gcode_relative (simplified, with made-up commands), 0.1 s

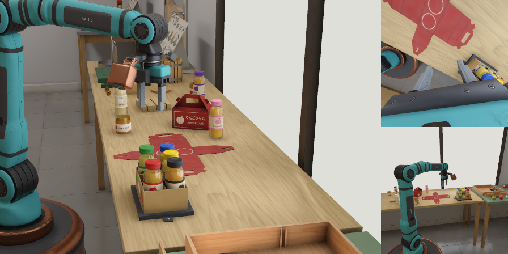R 614 -222 201, 0 0 -100, 89 -45 0, 60. Base. Camera 898 -1810 656, -10 95 -31, 99 11 0

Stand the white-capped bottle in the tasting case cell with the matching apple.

G91 G1 X-8.7 Y21.9 Z-0.8
